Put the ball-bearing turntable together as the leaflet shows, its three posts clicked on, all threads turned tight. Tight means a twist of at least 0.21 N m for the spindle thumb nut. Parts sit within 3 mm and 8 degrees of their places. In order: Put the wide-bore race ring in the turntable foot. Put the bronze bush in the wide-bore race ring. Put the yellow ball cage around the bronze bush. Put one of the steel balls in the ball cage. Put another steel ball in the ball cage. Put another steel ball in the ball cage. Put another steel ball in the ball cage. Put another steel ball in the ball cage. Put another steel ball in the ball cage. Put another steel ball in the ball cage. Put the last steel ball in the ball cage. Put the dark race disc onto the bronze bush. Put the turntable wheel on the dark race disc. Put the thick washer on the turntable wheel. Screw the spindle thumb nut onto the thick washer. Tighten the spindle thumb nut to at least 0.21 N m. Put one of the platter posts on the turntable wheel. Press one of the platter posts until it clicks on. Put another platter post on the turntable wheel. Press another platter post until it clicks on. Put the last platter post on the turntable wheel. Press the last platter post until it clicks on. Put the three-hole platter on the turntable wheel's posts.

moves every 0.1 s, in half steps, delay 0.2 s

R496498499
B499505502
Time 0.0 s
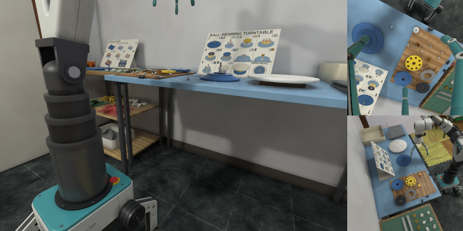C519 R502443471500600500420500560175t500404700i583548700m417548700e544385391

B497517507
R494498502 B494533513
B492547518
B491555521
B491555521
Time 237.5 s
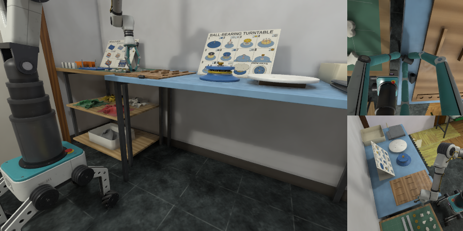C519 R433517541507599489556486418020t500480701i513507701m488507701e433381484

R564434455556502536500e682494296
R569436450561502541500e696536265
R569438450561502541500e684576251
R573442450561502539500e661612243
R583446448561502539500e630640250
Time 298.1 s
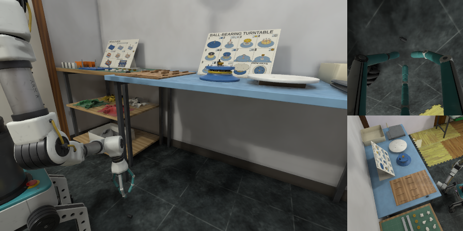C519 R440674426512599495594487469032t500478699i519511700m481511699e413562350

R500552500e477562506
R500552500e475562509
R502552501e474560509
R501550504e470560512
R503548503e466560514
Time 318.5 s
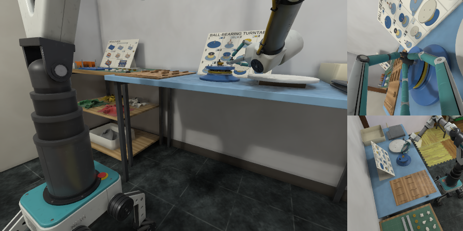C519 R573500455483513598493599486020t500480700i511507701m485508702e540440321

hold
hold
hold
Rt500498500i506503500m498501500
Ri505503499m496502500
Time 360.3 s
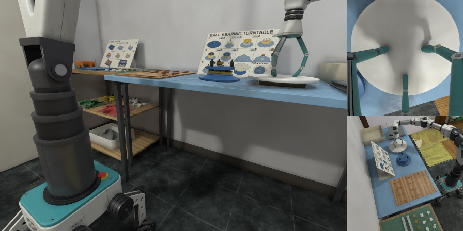C519 R617514430500600500507500400086t500452699i543524699m457526699e552436367

R496464499
R496446501
R494432502
R489420505
R478414510500502500500
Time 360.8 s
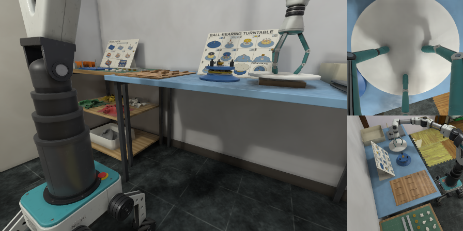C519 R617510430500600500507500400086t500452699i543525700m457526700e552435366

R455412525500504500500
R434414537500506500500
R411426552500508500500
R396442560500508500500
R388462567500508500500e500488508
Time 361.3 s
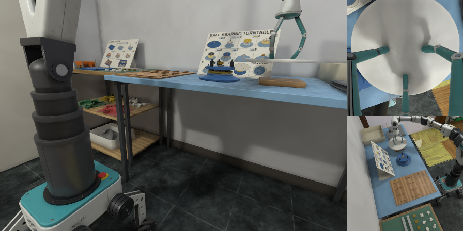C519 R611495434500600500505500400086t500452699i543525700m457526700e552430365

R384474570500508500500e499490513
R383484570500508500500
R383490570501508502500
R381496571501508502500
R383500570501508502500
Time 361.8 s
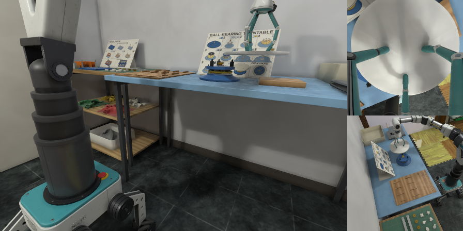C519 R590489447501600500499500400086t500452699i543525700m457526700e552427365

R384504570500508500500
R391506564500508500500
R407506553
R428506541501506502500e498500532
R455502525
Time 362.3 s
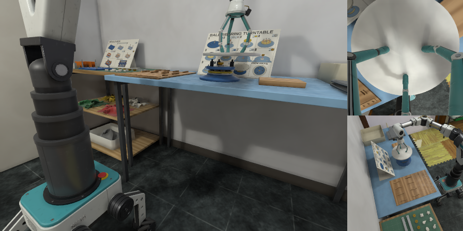C519 R568491460501600500494500400086t500452699i543525700m457526700e552428372

hold
R490494503500500500500
R494494500
hold
hold
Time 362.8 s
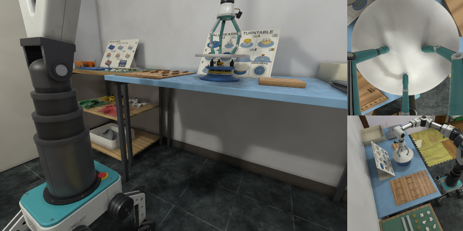C519 R561492465500600500492500400086t500452699i543525700m457526700e551428376

hold
R498498499
R498502499
R498506501
R498506499
R496504499
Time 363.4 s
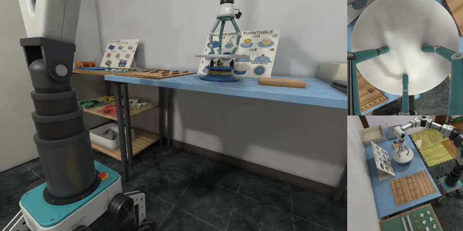C519 R561493465500600500492500400086t500452699i543525700m457526700e551428376

R496504499
R496504499
R496504499
R496506499
R498506499
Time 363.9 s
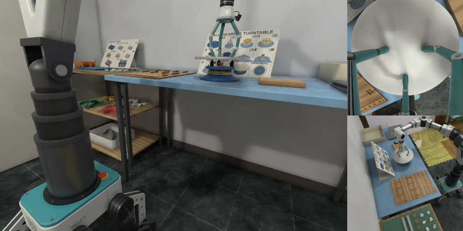C519 R561495465500600500492500400086t500452699i543525700m457526700e551429376

R498504499
hold
hold
R496500499i465480492m536478491
Rt500519497i474485495m527483495
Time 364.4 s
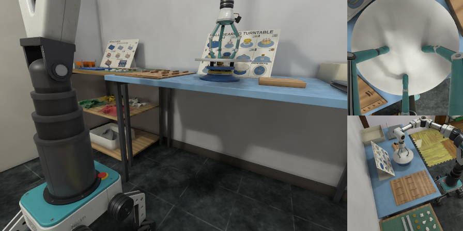C519 R561497465500600500492500400086t500452699i543525700m457526700e552429376

Rt500504500i491495499m509493499
Rt500494501i503502500m497501500
Rt500492501i505503500m495502500
Rt500492500i506504500m494503500
Rt500494500i506504500m494502500
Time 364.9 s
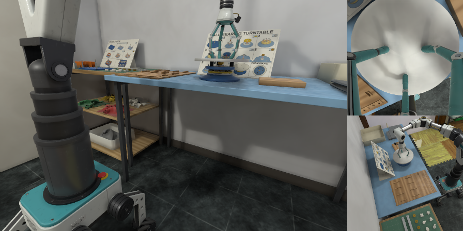C519 R561497465500600499492499400086t500451699i543525699m457525700e552429376

Ri502501500m496502500
R498498501t500495500m496502500
R498490501m496502500
R498478501i499500500
R496458501
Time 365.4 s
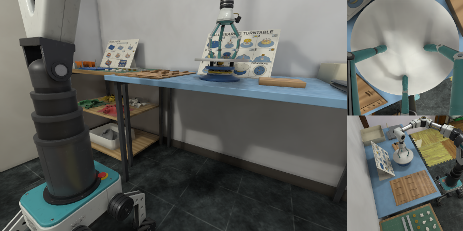C519 R561497465500600500492500400097t500445700i549528699m453527699e552429376

R496440499t500498500m499501500
R496414499t500502500m502499500
R498394499t500503500m503499500
R498388499t500503500
R498398499
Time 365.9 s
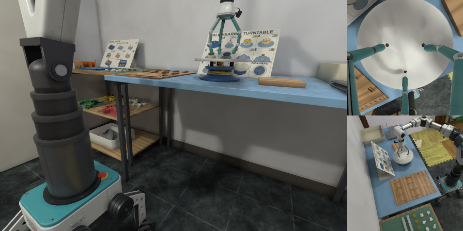C519 R561489465500600500492500400102t500442700i548528699m450529699e551427377

R496422499
R496442499
R496466499
hold
hold
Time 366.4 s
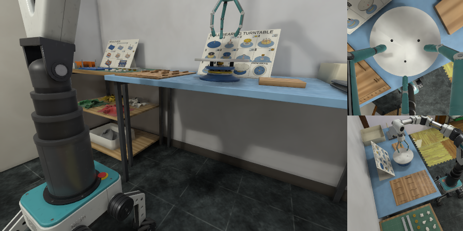C519 R561472465500600500492500400099t500444700i548528699m452528699e550421379

hold
hold
hold
hold
R498498499
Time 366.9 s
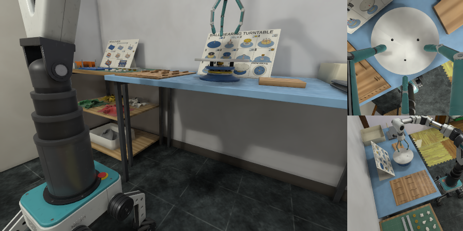C519 R561470465500600500492500400099t500444700i548528699m452528699e550420379

hold
hold
hold
hold
hold
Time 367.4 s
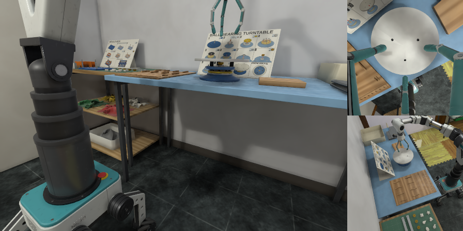C519 R561470465500600500492500400099t500444700i548528699m452528699e550420379

done
